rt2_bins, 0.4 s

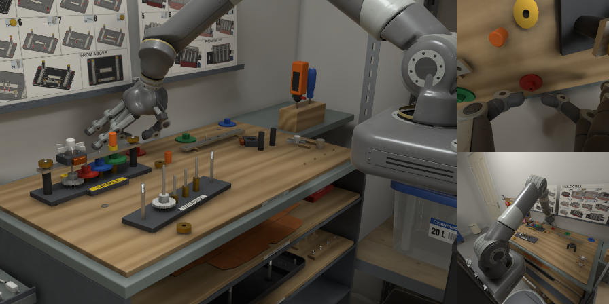R 797 61 940, 38 -9 -92, 38 92 6, 28, tips 0 -27 158, 30 124 157, 0 25 160, -30 123 158. Base. Camera -183 1071 1375, 53 -79 -32, -82 -57 4

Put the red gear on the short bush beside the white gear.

0 136 124 106 128 128 128 207 128 128 128 128 128 128 128 128 128 128 128 128 128 128 128
